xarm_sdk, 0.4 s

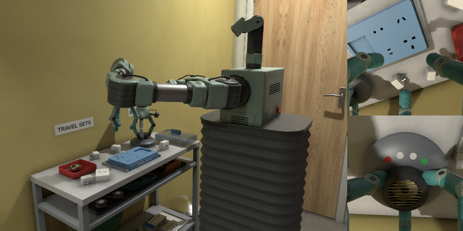R 559 83 57, 0 0 -100, 45 89 0, 51, tips 0 -34 145, 29 16 146, -29 17 146. L 463 324 169, 5 0 -100, -11 99 0, 62, tips 0 39 147, 34 -20 147, -34 -19 147. Base. Camera -373 1147 472, 56 -80 -22, -82 -57 0
right.set_servo_cartesian([559.2, 83.5, 56.5, -180.0, -0.2, 153.5])
right.set_gripper_position(306)
right.move_thumb(0.0, -33.6, 145.5)
right.move_index(29.0, 16.1, 146.2)
right.move_middle(-29.4, 16.8, 145.6)
left.set_servo_cartesian([463.0, 323.8, 169.0, -179.8, 3.0, -173.7])
left.set_gripper_position(370)
left.move_thumb(0.0, 39.2, 147.0)
left.move_index(33.7, -19.6, 146.9)
left.move_middle(-33.6, -19.0, 146.8)
base.move(0.0, 0.0, 0.0)

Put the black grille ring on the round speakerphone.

right.set_servo_cartesian([559.1, 83.6, 55.0, -179.9, -0.1, 141.9])
right.set_gripper_position(354)
right.move_thumb(0.0, -38.7, 145.9)
right.move_index(33.1, 18.4, 146.4)
right.move_middle(-33.4, 19.2, 145.8)
left.set_servo_cartesian([463.2, 323.8, 168.8, -179.8, 3.0, -173.7])
left.set_gripper_position(373)
left.move_thumb(0.0, 39.3, 147.0)
left.move_index(34.0, -19.6, 147.1)
left.move_middle(-34.3, -19.1, 146.8)
base.move(0.0, 0.1, 0.0)
